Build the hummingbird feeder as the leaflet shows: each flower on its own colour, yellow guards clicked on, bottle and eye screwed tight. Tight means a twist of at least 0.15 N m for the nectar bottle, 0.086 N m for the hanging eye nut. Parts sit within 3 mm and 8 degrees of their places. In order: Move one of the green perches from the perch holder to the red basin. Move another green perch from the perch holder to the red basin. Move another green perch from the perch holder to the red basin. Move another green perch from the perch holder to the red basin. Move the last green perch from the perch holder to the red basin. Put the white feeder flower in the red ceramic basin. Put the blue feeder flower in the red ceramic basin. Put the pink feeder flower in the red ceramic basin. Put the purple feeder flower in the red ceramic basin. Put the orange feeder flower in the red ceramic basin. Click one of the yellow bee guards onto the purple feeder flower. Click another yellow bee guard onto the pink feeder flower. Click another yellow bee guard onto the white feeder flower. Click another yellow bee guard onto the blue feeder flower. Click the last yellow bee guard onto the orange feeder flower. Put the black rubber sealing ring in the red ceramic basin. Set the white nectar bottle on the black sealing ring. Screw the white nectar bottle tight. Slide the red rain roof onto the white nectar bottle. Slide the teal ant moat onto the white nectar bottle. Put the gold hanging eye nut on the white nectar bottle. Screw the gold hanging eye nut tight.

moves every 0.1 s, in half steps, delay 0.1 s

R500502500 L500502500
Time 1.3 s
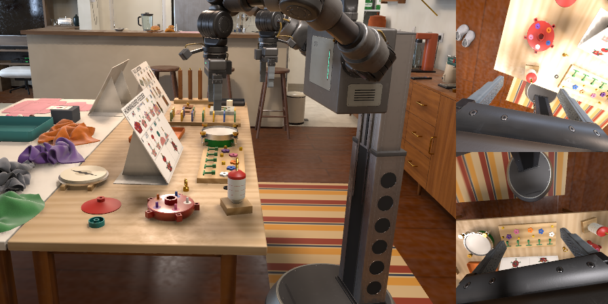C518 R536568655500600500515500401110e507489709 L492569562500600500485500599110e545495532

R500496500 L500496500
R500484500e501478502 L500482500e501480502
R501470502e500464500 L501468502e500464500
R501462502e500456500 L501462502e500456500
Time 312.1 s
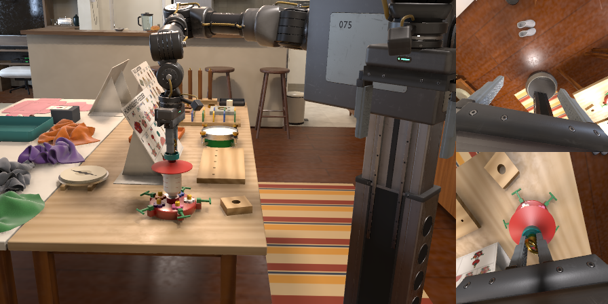C518 R462603563500600500479500402019e466514621 L561546396500600500431500572110e623471402

hold
hold
R501502502500550500500
R501504502500600500500
R501504502500624500500
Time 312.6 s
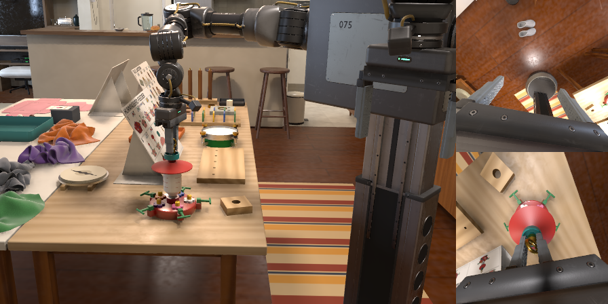C518 R462603563500600500449500414019e466514621 L561546396500600500431500572110e623471402

R501504502500626500500e491498489
R501504502500626500500
R501504502500626500500
R502504503500626500500
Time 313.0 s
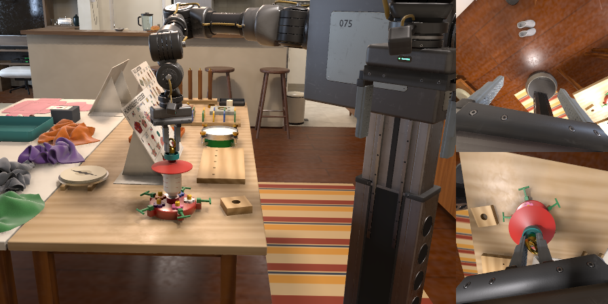C518 R462603563500600500403500475019e466514621 L561546396500600500431500572110e623471402

R502504503500628500500e494500490
R502504503500628500500
R504504503500626500500
R504504503498626501500
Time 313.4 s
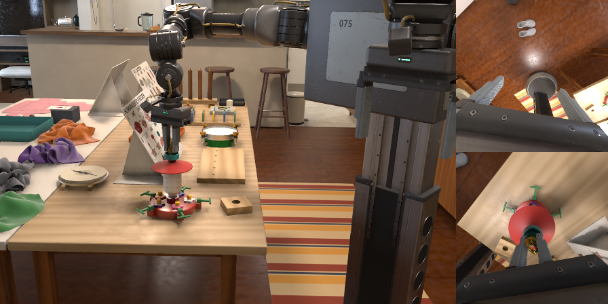C518 R461603563500600500427500568019e466515621 L561546396500600500431500572110e623471402

R504504503498626501500e493498488 Le485504502
R504504503500628500500
R504504503499626498500
R504504503499626498500
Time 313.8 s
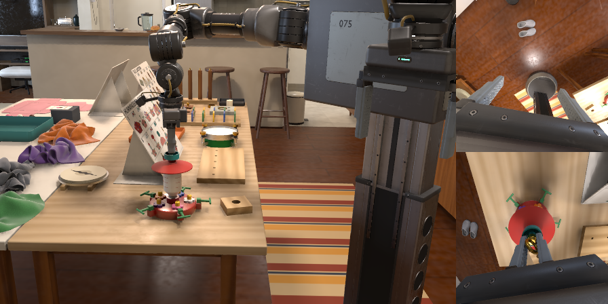C518 R461603563500600500508500600019e466515621 L561546396500600500431500572110e623471402

R503504501500624500500
R503504501498626501500e492498486 Le485504502
R503504501498626501500
R503504501498626501500
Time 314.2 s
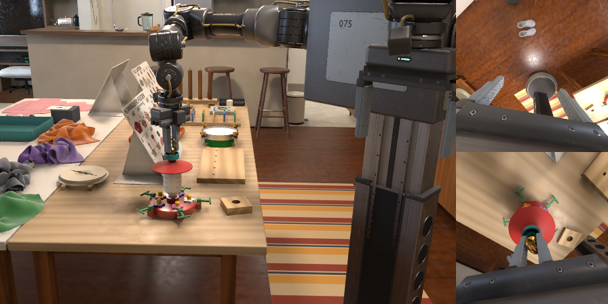C518 R461603563500600500582500557019e466515621 L561546396500600500431500572110e623471402

R503504501498626501500
R503504501498628501500
R503504501498628501500e492498486 Le487504501
R502504499498626501500
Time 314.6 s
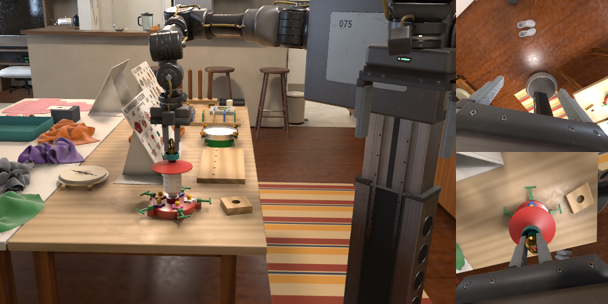C518 R462603563500600500598500482019e466516621 L561546396500600500431500572110e623471402

R502504499500624500500
R502504499498624501500
R503504501498618501500
R500504500500576500500
